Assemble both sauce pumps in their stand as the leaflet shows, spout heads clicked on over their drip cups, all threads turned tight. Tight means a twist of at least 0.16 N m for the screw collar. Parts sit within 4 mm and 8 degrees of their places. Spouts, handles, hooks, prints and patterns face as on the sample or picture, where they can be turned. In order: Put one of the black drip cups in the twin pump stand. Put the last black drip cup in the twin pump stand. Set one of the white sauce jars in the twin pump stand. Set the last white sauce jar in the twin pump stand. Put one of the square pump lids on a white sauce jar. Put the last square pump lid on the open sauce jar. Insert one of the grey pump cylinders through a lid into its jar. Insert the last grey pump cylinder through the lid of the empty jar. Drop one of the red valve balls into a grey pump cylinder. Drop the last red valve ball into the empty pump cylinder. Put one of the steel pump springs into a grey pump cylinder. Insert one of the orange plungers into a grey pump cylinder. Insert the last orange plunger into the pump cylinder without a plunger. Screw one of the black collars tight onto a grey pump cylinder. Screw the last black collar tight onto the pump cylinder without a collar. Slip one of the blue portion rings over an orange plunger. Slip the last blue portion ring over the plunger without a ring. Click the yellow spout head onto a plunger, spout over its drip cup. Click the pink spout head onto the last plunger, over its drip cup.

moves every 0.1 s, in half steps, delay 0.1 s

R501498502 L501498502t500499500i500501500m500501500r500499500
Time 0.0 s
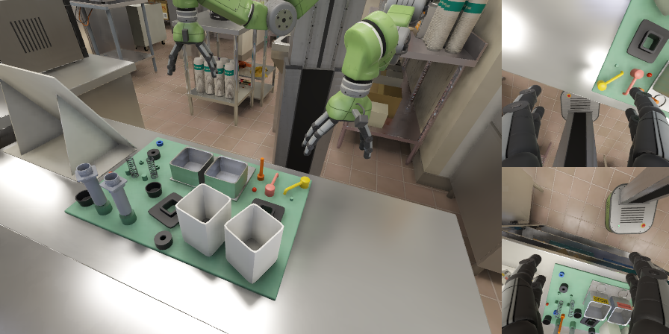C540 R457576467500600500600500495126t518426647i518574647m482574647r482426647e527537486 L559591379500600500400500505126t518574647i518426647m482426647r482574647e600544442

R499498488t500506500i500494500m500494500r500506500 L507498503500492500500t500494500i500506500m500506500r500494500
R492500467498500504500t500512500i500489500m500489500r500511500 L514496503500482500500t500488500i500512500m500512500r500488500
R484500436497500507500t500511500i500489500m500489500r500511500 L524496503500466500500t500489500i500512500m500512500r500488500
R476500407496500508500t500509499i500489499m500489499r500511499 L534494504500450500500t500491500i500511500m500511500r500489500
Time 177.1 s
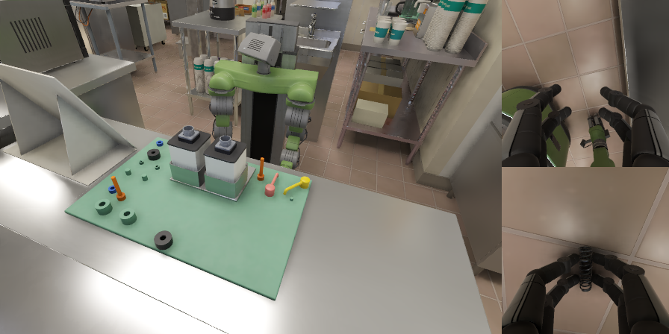C540 R473834476500600500599500487017t518484646i518517646m482516646r482484647e472730542 L539759447500600500439500421059t518529647i518454652m482470647r482530646e563709519

Ri500488495
R500498500i500489496
R500492500
R497478500
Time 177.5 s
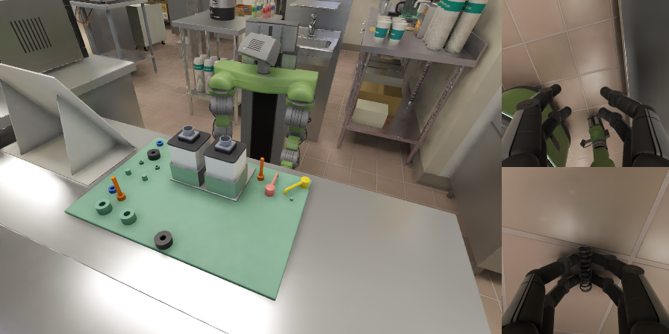C540 R473833476500600500599500487015t518484646i518516646m482516646r482484646e472730542 L539759447500600500439500421059t518529647i518454652m482470647r482530646e563709519

R494462500
R492440500
R489420500500502500500
R486406500
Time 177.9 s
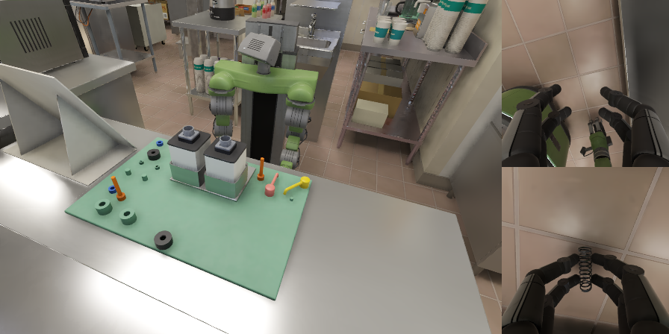C540 R471821476500600499599500487015t518484646i518516646m482516646r482484646e472729548 L539759447500600500439500421059t518529647i518454652m482470647r482530646e563709519

R484402502
R487400502503502500500
R486400500
R486400500500502500500
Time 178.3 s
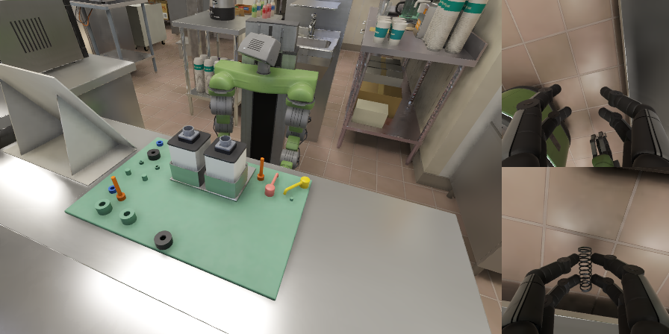C540 R468800476500600500599500485015t518484646i518516646m482516646r482484646e472726553 L539759447500600500439500421059t518529647i518454652m482470647r482530646e563709519

R484400502500502500500
R484400502
R486400500501502501500
R487400502
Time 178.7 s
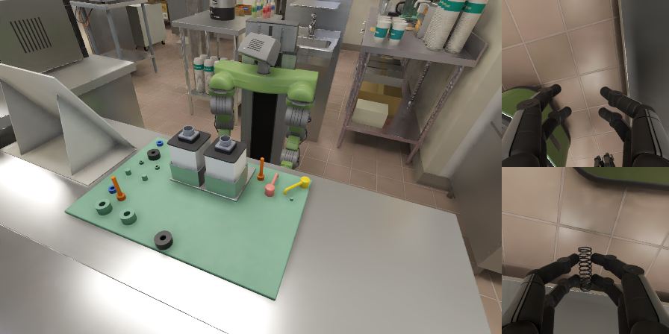C540 R465779477500600499599500484015t518484646i518516646m482516646r482484646e472722554 L539759447500600500439500421059t518529647i518454652m482470647r482530646e563709519

R487400502503502500500
R486400500
R486400500
R487406502500502500500
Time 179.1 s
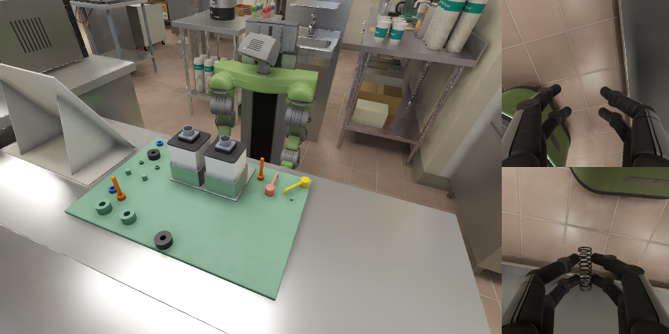C540 R462758477500600499599500483015t518484646i518516646m482516646r482484646e472714552 L539759447500600500439500421059t518529647i518454652m482470647r482530646e563709519

R487418502
R490440502
R494462500
R497482500
